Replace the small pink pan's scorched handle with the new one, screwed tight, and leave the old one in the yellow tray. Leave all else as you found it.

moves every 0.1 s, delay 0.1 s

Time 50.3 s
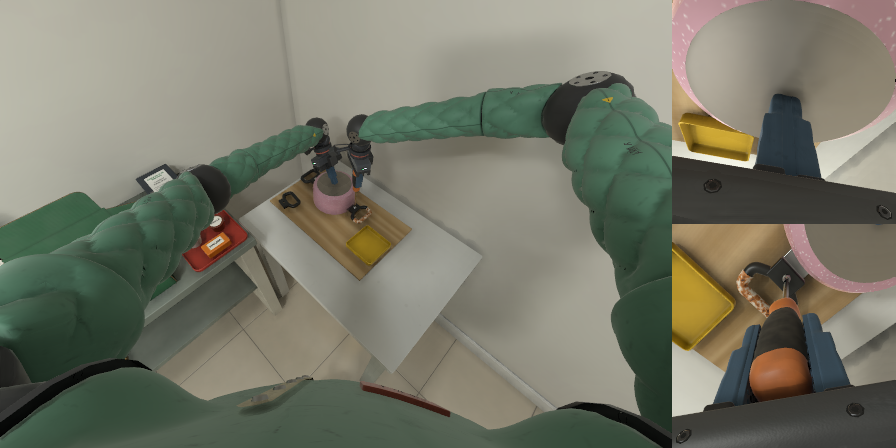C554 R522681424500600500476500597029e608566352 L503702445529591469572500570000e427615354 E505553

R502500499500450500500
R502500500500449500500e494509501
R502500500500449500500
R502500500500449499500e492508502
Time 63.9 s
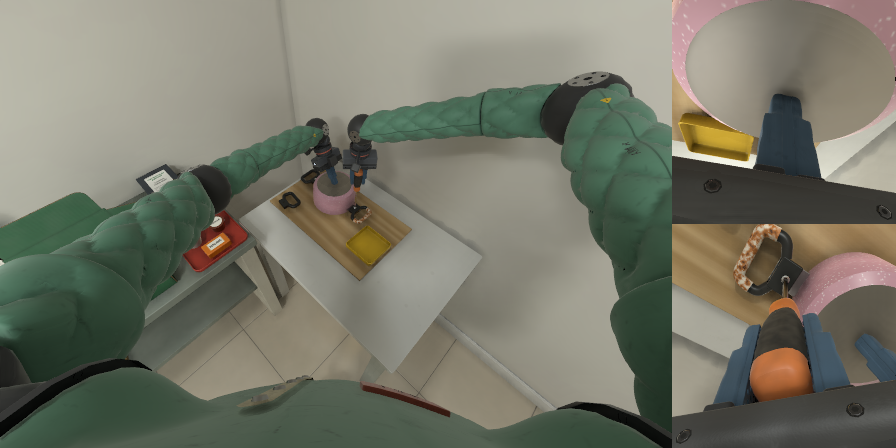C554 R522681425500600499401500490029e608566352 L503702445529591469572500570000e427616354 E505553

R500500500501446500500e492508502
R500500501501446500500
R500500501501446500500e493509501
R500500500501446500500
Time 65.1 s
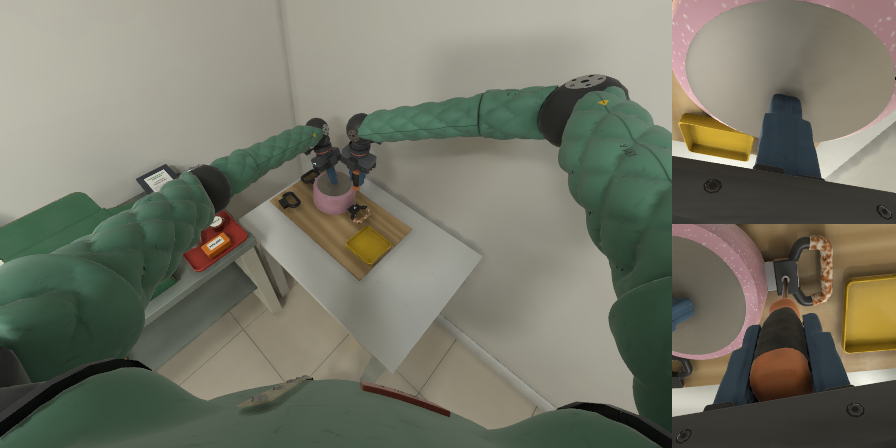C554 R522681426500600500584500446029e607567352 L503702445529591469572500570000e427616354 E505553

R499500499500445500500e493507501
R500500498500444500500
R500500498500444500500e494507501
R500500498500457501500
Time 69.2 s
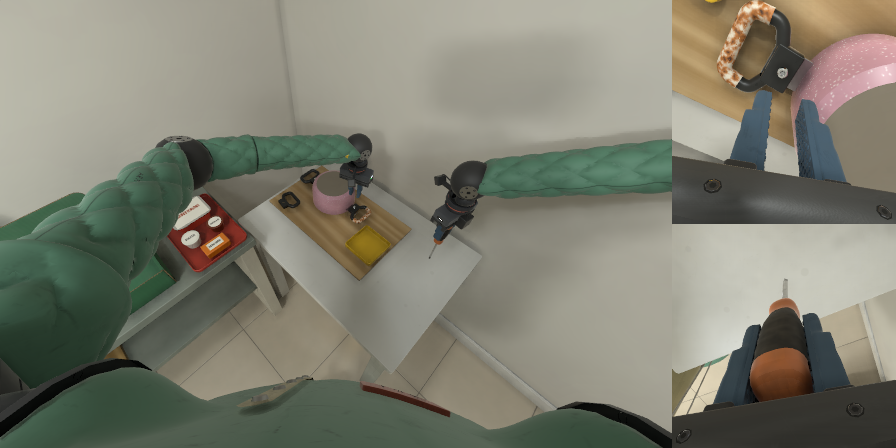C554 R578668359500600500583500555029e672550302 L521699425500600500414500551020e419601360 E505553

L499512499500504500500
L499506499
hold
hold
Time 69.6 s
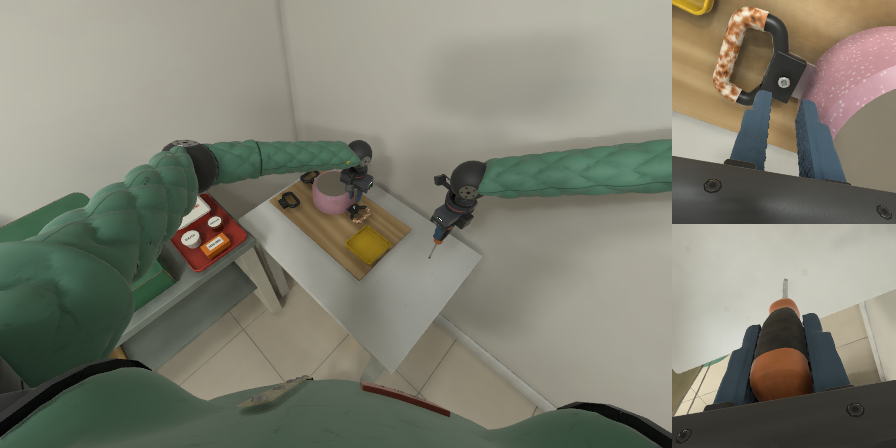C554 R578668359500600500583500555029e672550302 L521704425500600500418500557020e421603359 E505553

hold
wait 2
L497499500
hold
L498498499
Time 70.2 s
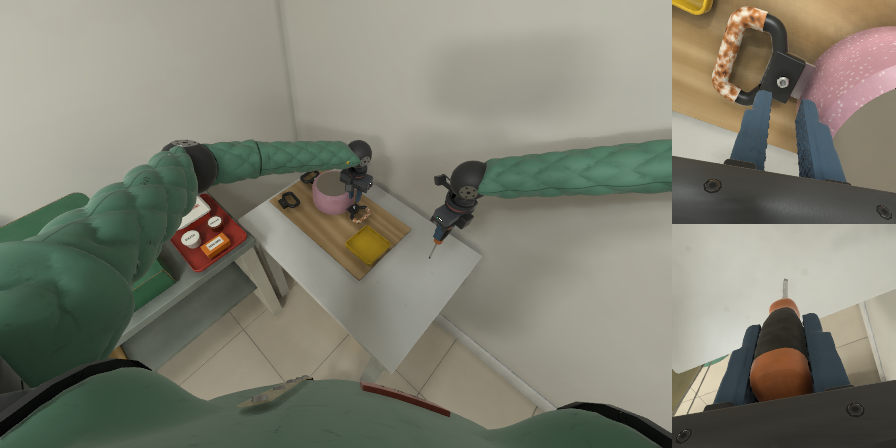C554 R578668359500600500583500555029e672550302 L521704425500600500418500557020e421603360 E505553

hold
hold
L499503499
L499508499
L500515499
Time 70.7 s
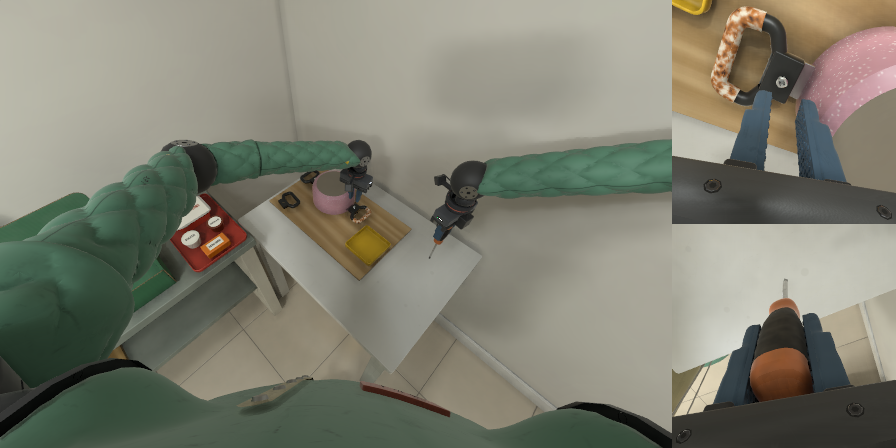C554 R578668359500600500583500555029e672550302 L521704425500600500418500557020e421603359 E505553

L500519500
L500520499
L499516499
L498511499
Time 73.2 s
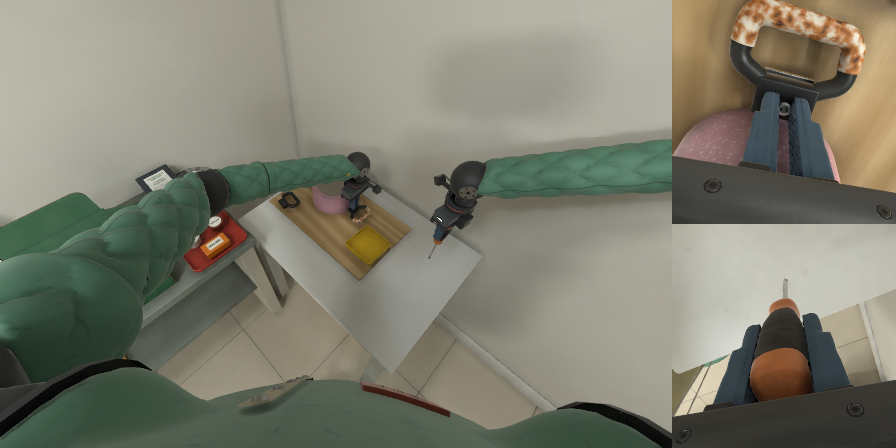C554 R578668359500600500583500555029e672550302 L521716426500600500440500420009e425617353 E505553

L499498498501446500500
L499498498500446500500
L500498499500448500500
L500498499500446500500
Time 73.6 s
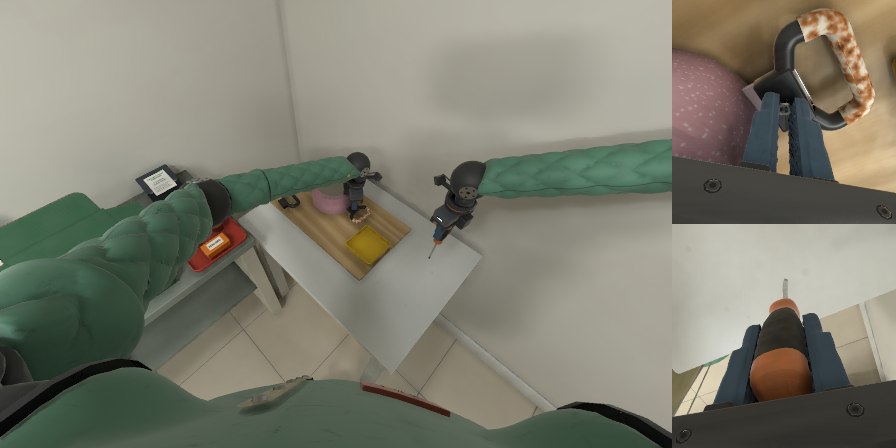C554 R578668359500600500583500555029e672550302 L521716425500600500504500400009e425622350 E505553

L499498499500447500500
L499498499501447500500e514515491
L499498499501448500500
L499498498501447500500
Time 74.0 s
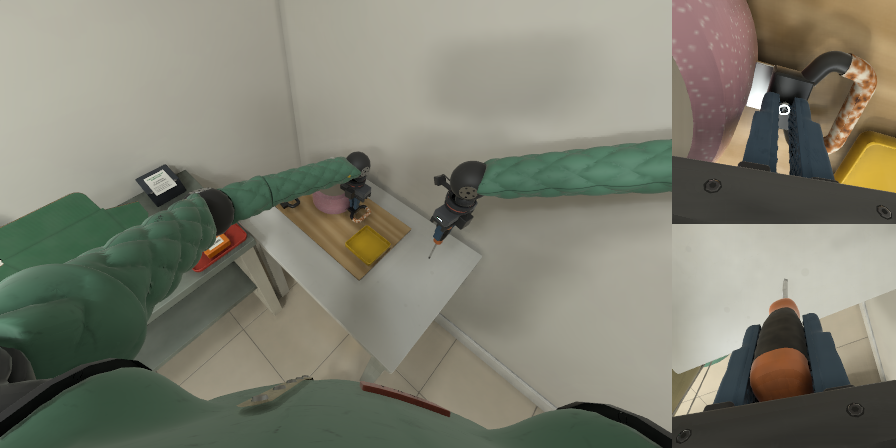C554 R578668359500600500583500555029e672550302 L521716426500600500581500441009e426628346 E505553

L499498498500447500500
L499499499500447500500
L499499499500447500500
L500499499501446500500
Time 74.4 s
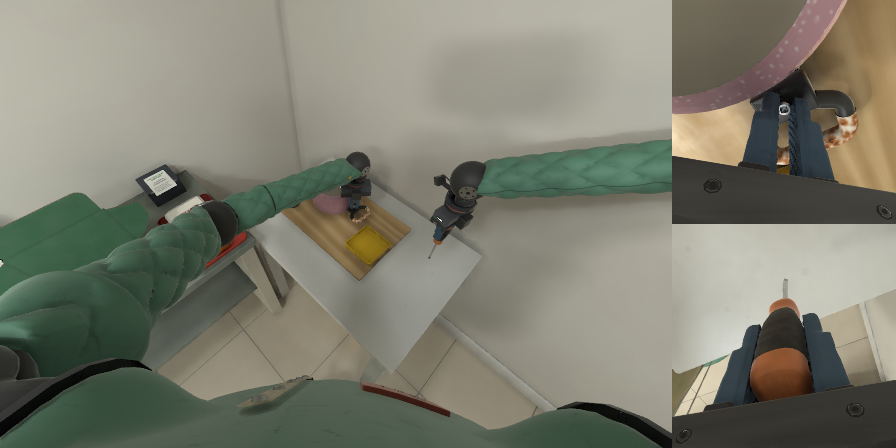C554 R578668359500600500583500555029e672550302 L521716426500600500599500516009e428634342 E505553

L500499499501447500500e518515490
L499498499500447500500
L499499498500448500500
L499498499500447500500
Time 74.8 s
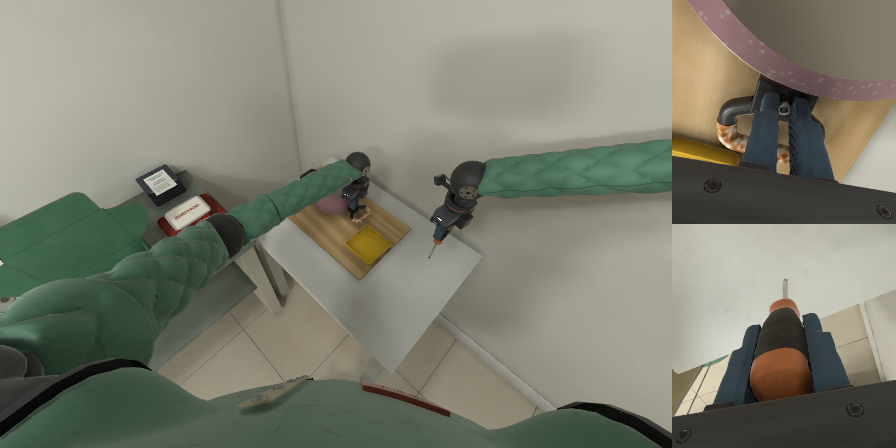C554 R578668359500600500583500555029e672550302 L521715426500600500557500582009e431640337 E505553

L499499499500446500500
L499498499501451500500
L499497498501470500500
L500495499500490500500
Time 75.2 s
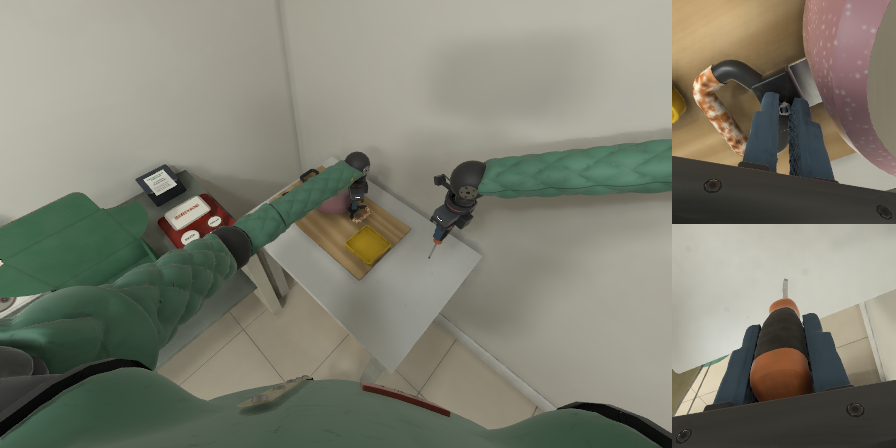C554 R578668359500600500583500555029e672550302 L521715426500600500483500598009e435646332 E505553

L499493499
L499492499500500500500
L499493499
L500494499
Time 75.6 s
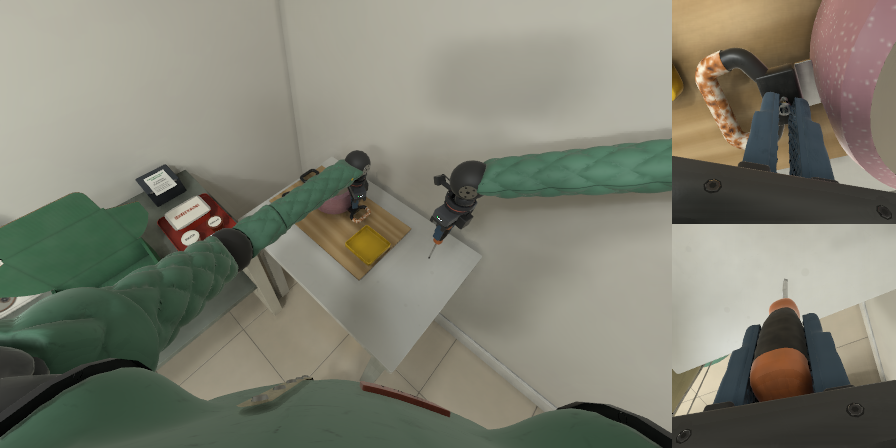C554 R578668359500600500583500555029e672550302 L521714426500600500474500596009e435646332 E505553

hold
hold
hold
L499490499
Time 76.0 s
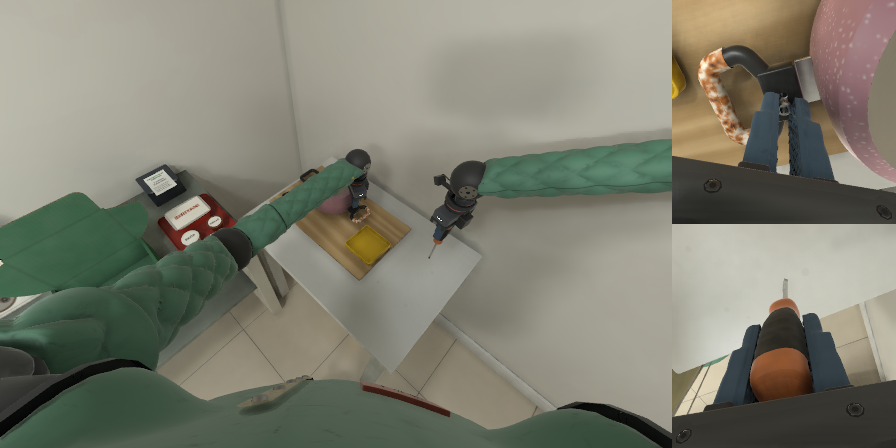C554 R578668359500600500583500555029e672550302 L521712426500600500474500596009e434646332 E505553

L498481499e507496504
L497468500
L494459499
L482462502500502500500
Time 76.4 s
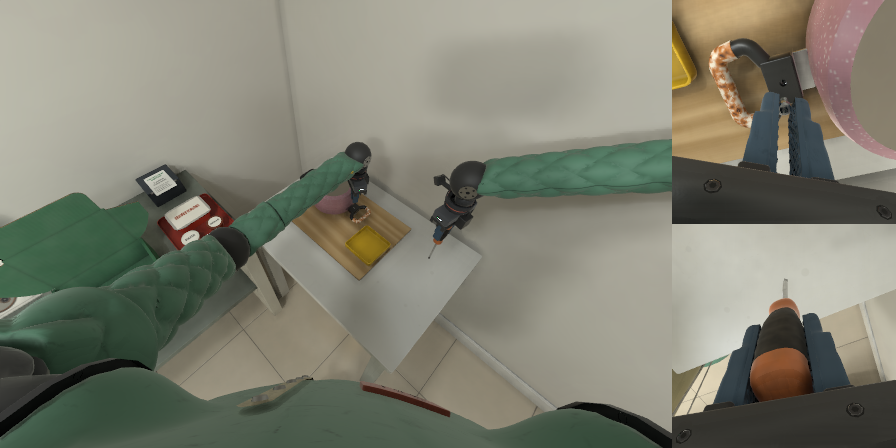C554 R578668359500600500583500555029e672550302 L520705426500600500474500596009e433646332 E505553

L467473505500503500500
L452486507499504500500
L440494509499505500500
L437498509500506500500
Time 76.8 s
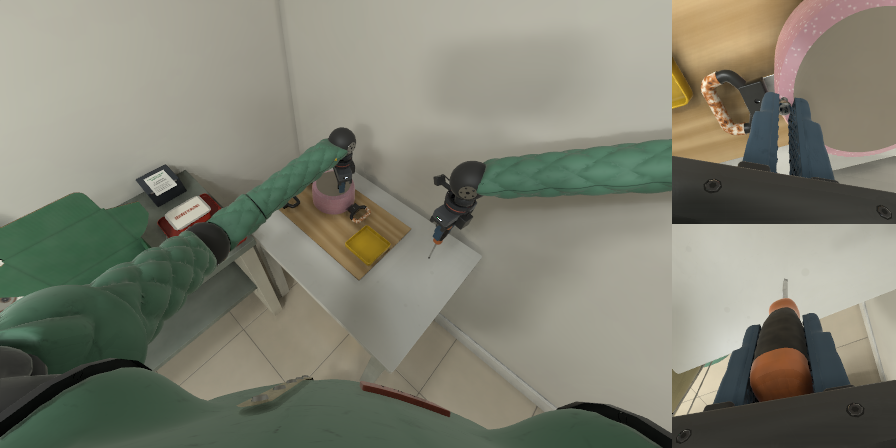C554 R578668359500600500583500555029e672550303 L504693429500600500479500598009e421642334 E505553

L436498509500506500500
L437498508500506500500
L437499508500506500500
L435499509500506500500
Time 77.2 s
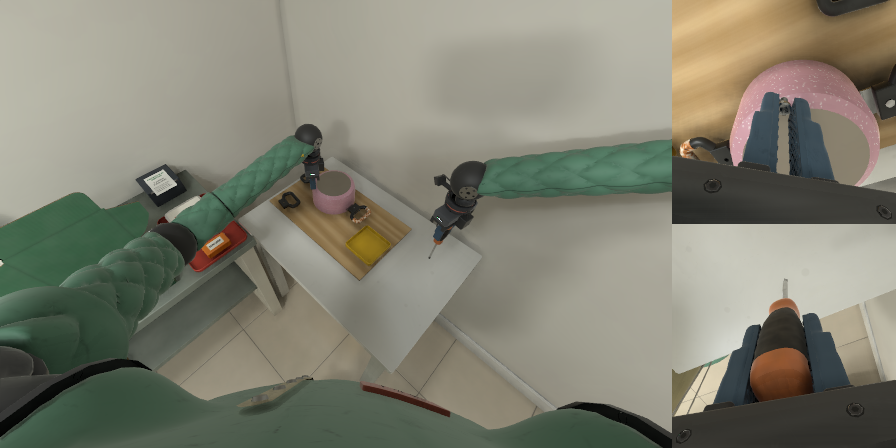C554 R578668359500600500583500555029e673550302 L478693433500600500488500599009e403639331 E505553

L438500509500505500500
L447506508500505500500e483494497
L462514505500504500500
L478524502
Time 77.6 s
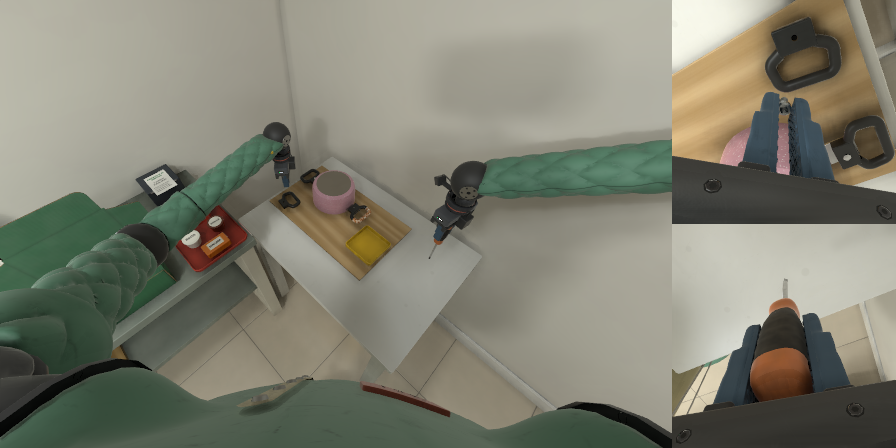C554 R579668359500600500583500555029e673550302 L454695437500600500496500600009e389635328 E505553

L490531500
L498534499
L500533499
L500525499
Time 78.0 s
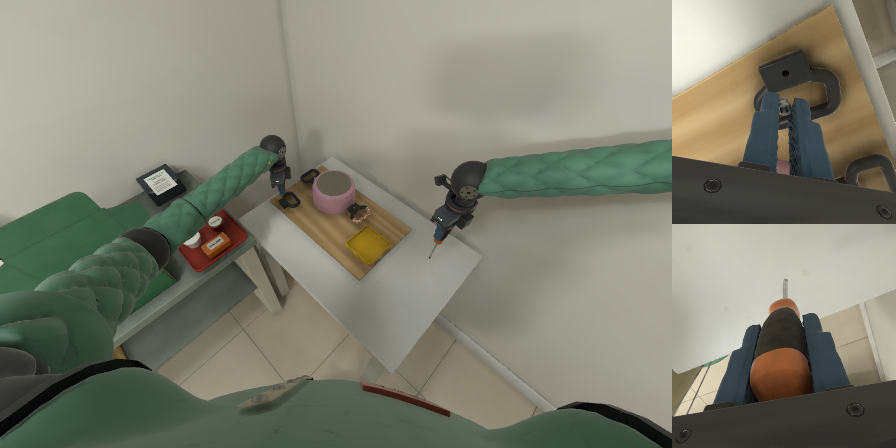C554 R579668359500600500583500555029e673550302 L450709438500600500497500600009e390638326 E505553

L499515499
L498506499
hold
hold
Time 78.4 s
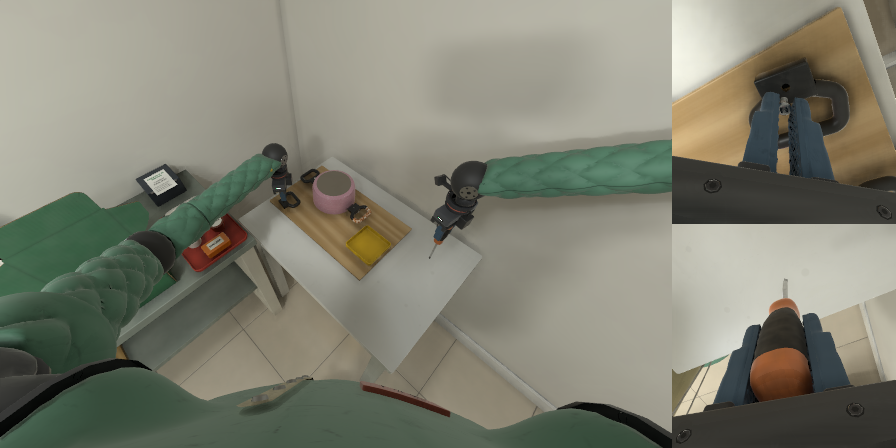C554 R578668359500600500583500555029e673550302 L450716438500600500496500600009e392640326 E505553

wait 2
L499499499
hold
L497500499
L496501499
L496502498
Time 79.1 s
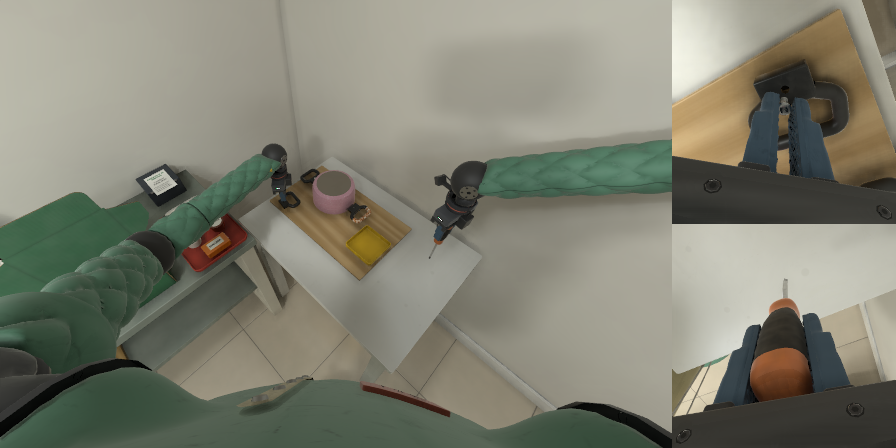C554 R578668359500600500583500555029e673550302 L449716438500600500496500600009e392640326 E505553

L497503498
L498503499
L499503499
L499503499
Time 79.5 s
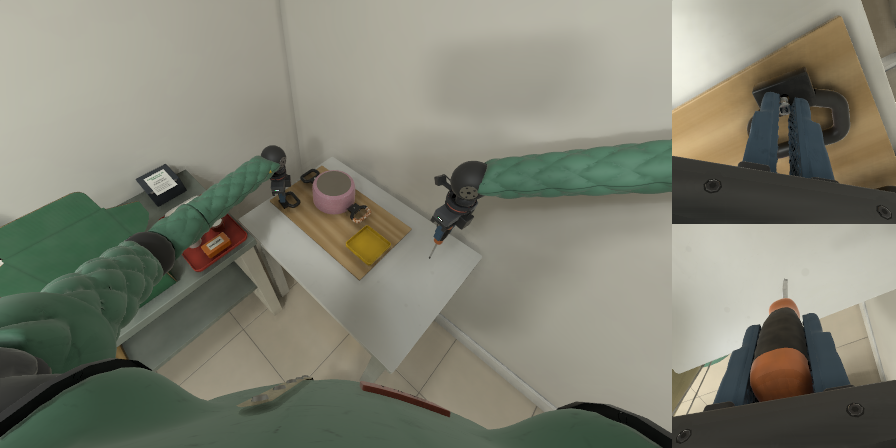C554 R579668359500600500583500555029e673550302 L449718438500600500496500600009e392640326 E505553

L499504499
L499503499
L499503499
L499502499
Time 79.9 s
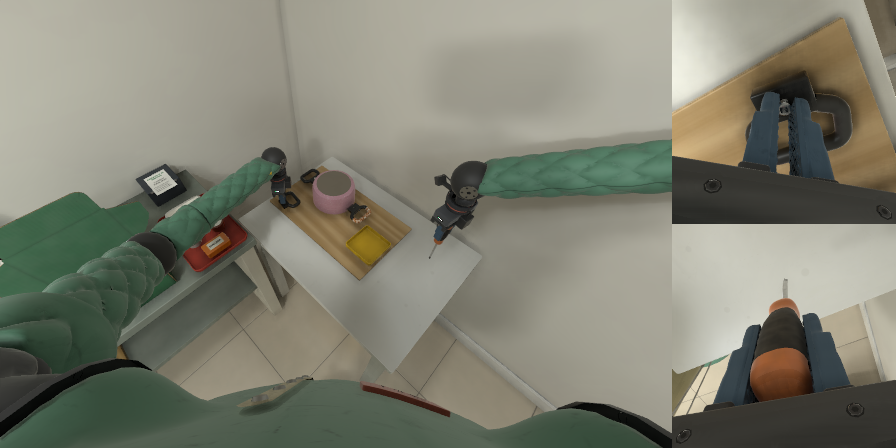C554 R578668359500600500583500555029e673550302 L448720438500600500496500600009e392640325 E505553

hold
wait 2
L500499499500500500514
L500499499500500500511
hold
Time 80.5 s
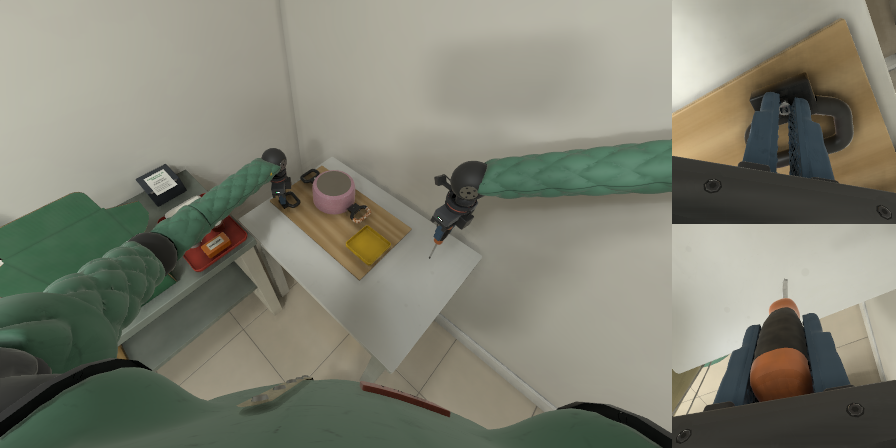C554 R578668359500600500583500555029e673550302 L448721438499600500496500600009e393641325 E505553

hold
L499496499
L499493499
L499484499
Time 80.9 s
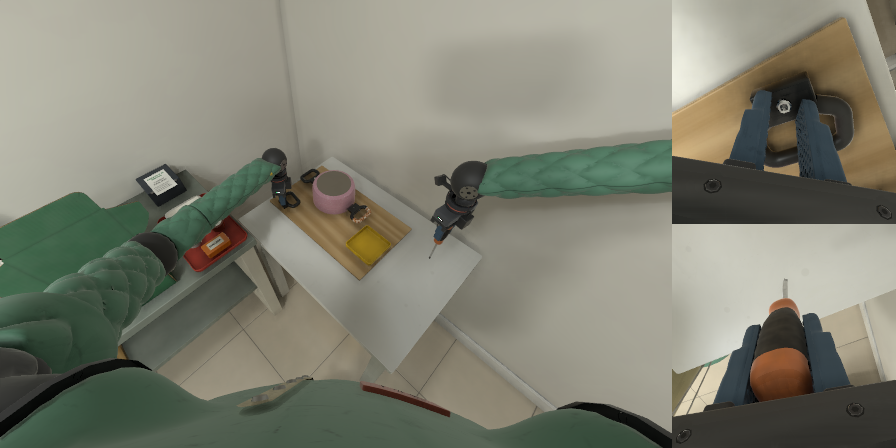C554 R578668359500600500583500555029e673550302 L449720438499600500496500600020e393640326 E505553

L499473499
L499463499
L501457498500501499500
L511459498500504499540
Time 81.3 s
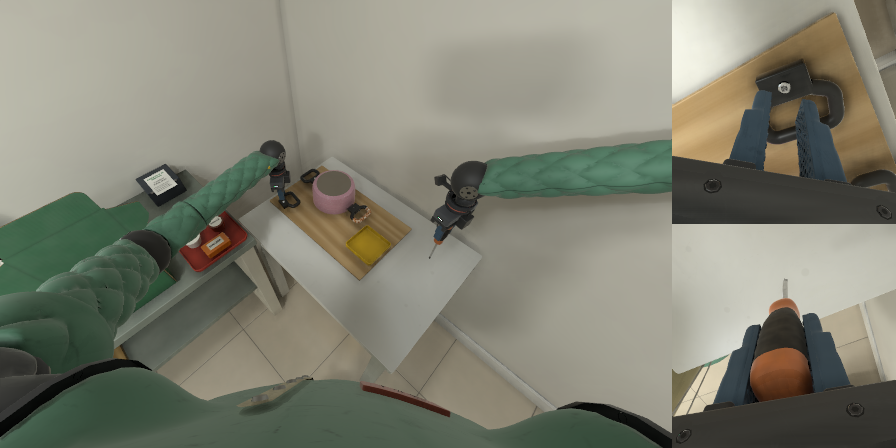C554 R578668359500600500583500555029e673550302 L449712438499600500496500600020e389638326 E505553

L524470496500509500500
L539482494500513500500
L551491493500517500500
L557497492500519500500e538502517
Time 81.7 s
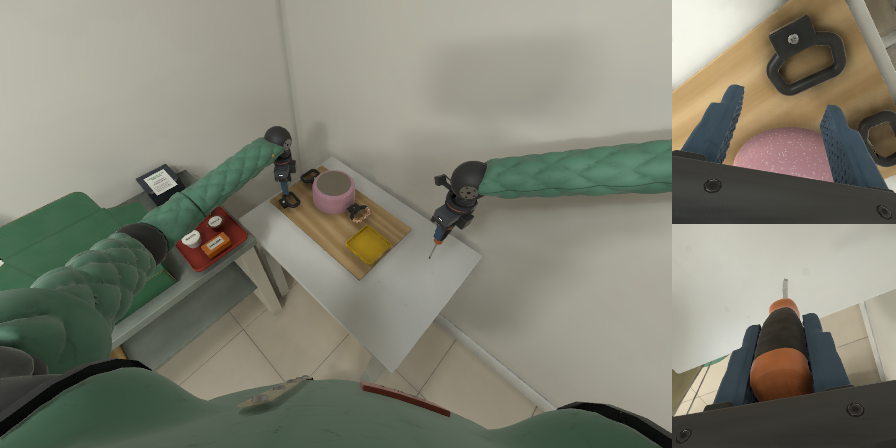C554 R579668359500600500583500555029e673550302 L459697436500600501509499600060e390635329 E505553

L558499491500520500500e540502516
L560499490500520500500e541501517
L558498491500520500500e542499518
L558498491500520500500
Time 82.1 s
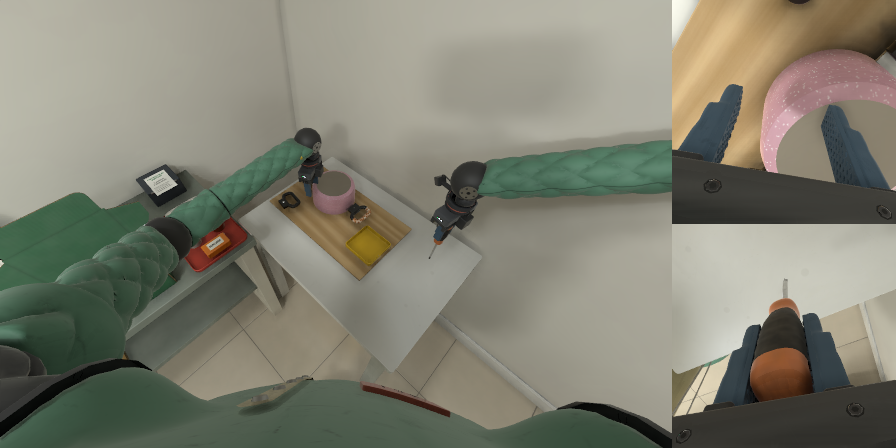C554 R578668359500600500583500555029e673550302 L483697432500600500537500593060e402636334 E505553

L558499491500520500500
L555499492500519499500
L546501493500516499500
L534504494500511500500
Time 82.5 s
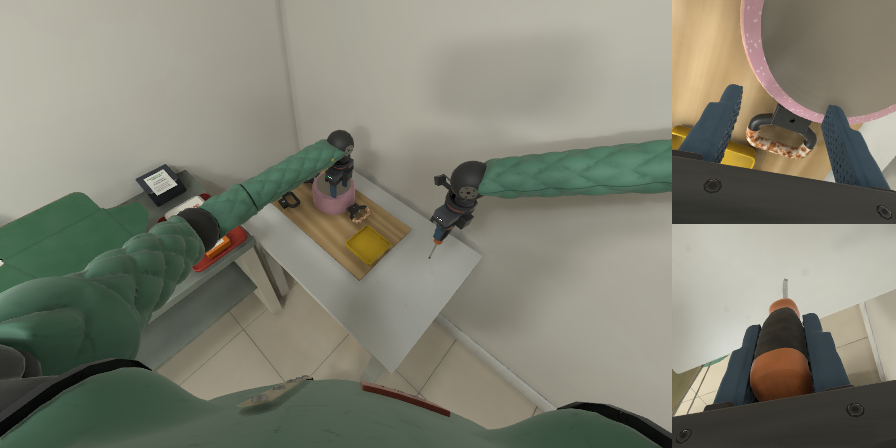C554 R578668359500600500583500555029e672550302 L509697429500600500563500578060e418635340 E505553

L520504496500506500500
L508502497500503499500
L501500498
L499499499
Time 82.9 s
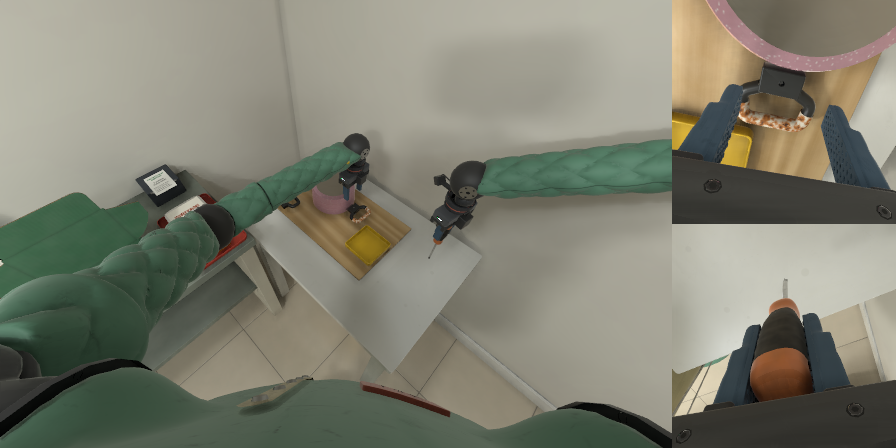C554 R578668359500600500583500555029e672550302 L519699427500600500571500570060e425635341 E505553

hold
hold
hold
L499505499501500501500
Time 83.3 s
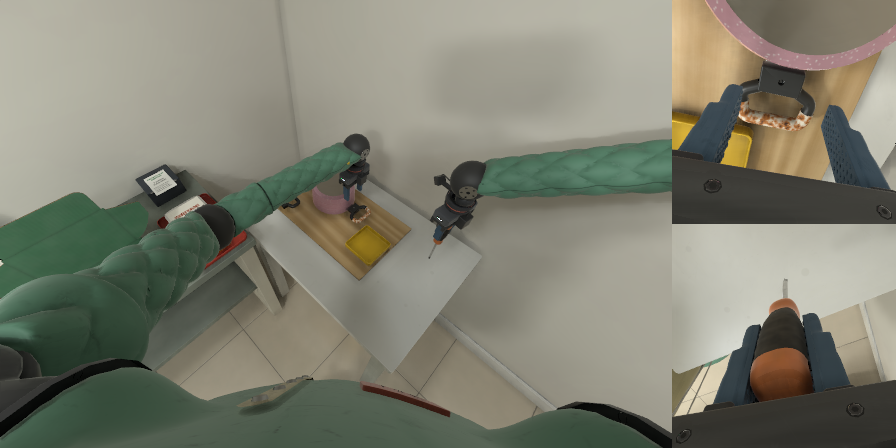C554 R578668359500600500583500555029e672550302 L519699427500600500571500570060e425635341 E505553

L499513499502500502500
L498523499502500502500
L498530500503500502500
L499532500503500502500
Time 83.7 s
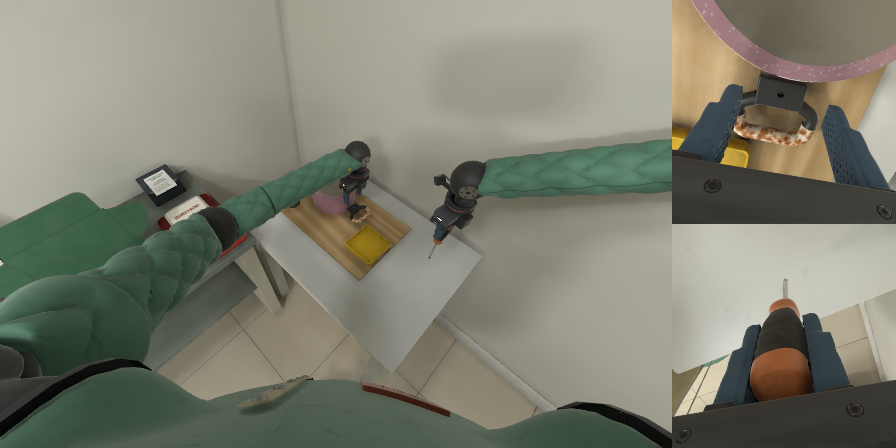C554 R578668359500600500583500555029e672550302 L519707428497600502571500570060e427636341 E505553

L500527499502500502500
L499518499
L499511499
hold
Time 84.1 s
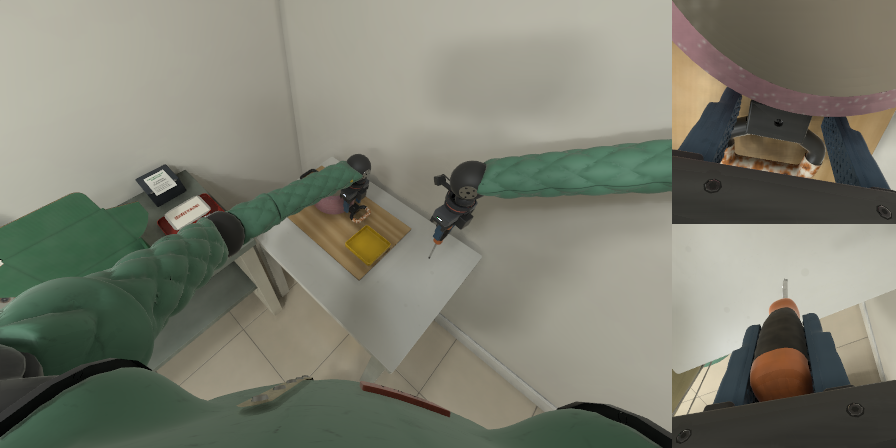C554 R578668359500600500583500555029e672550302 L519718428495600504571500570060e430638339 E505553

hold
L498498499500500500460
L499499499500500500460
L499499499500500500460
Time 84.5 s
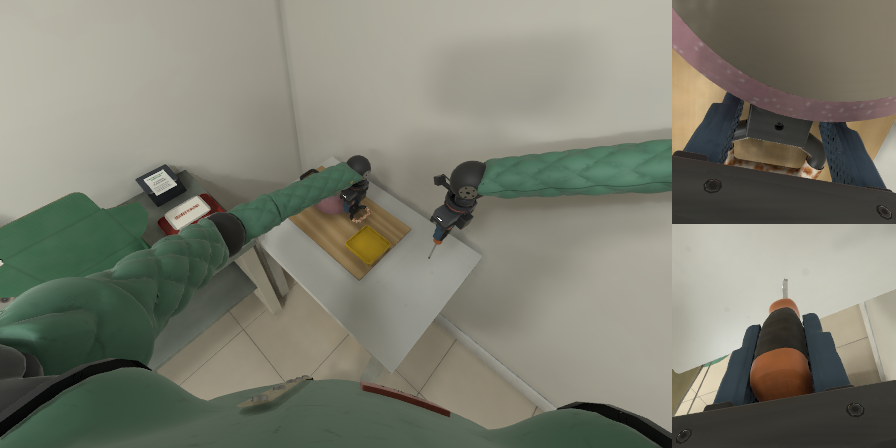C554 R578668359500600500583500555029e672550302 L519719428495600504571500570057e431639339 E505553

L500498499501500500490
L499498499501500500490
L499498499500500499490
hold
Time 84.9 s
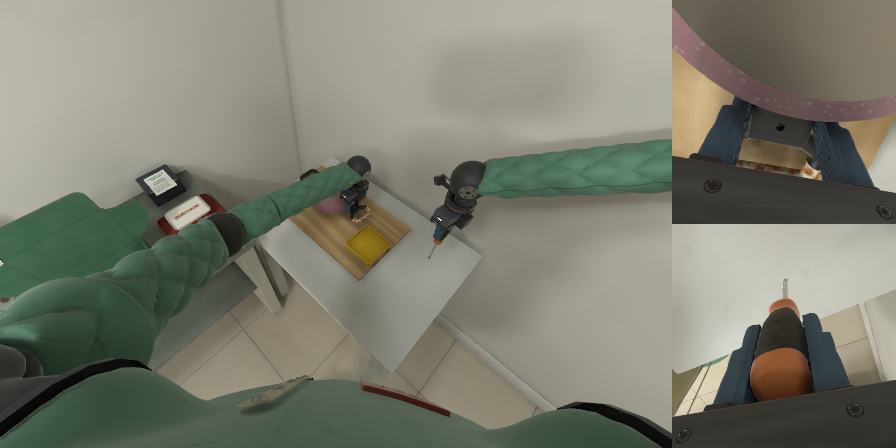C554 R578668359500600500583500555029e672550302 L519719428495600505571500570045e431639339 E505553

L499499499500500500500
hold
hold
hold
L499496499
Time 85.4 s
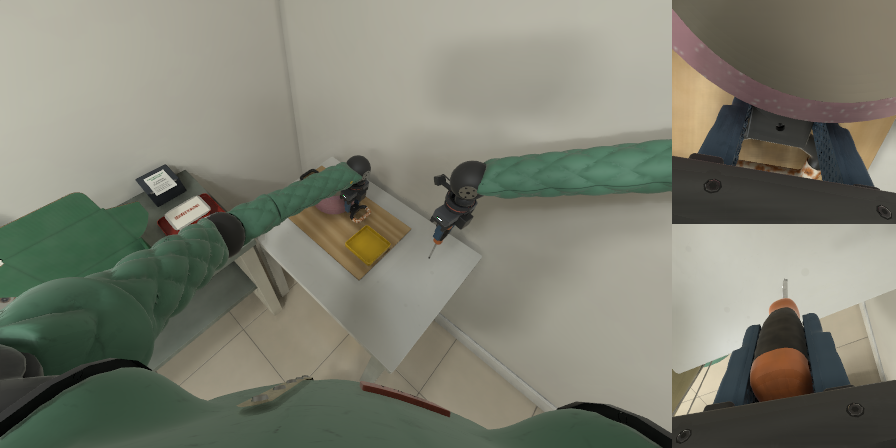C554 R578668359500600500583500555029e672550302 L519719428495600505571500570045e431639339 E505553

L499492499
L500483498
L500476495
L502474485499500499500
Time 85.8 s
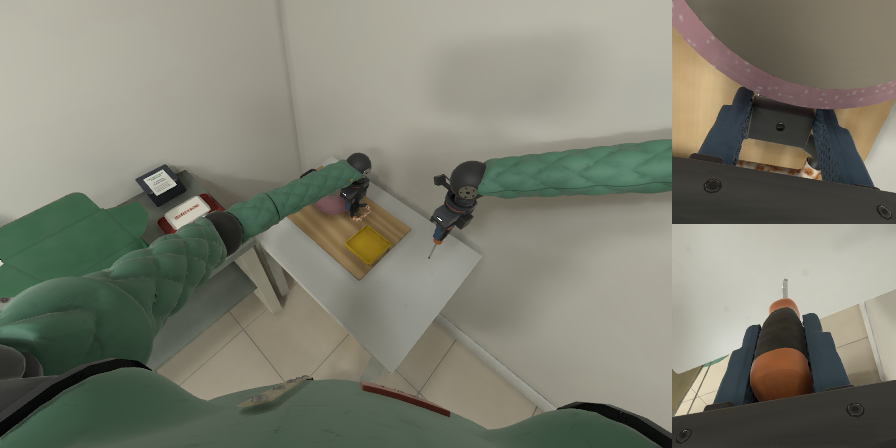C554 R578668359500600500583500555029e672550302 L519714427495600505571500570045e430638339 E505553

L504477473
L508486460498501498500e494512488
L510494450498501498500
L511499445498501498500
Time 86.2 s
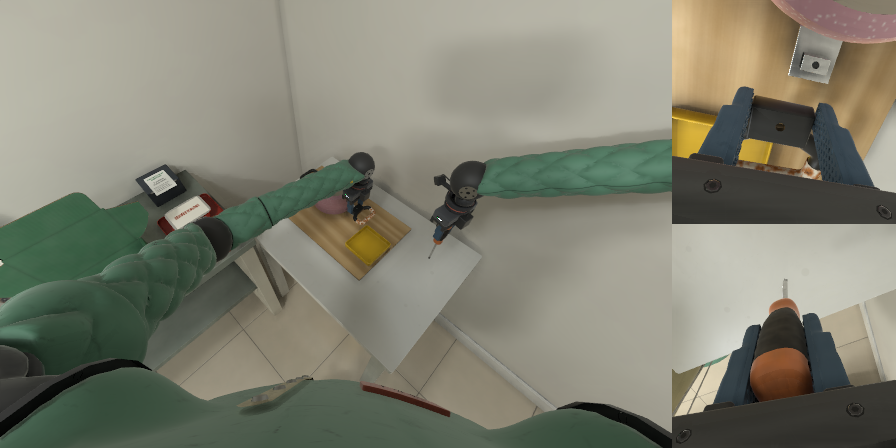C554 R578668359500600500583500555029e672550302 L522707414497600503572500570045e423640336 E505553

L510501448498501498500
L508506457
L506510469498500499500
L503511483
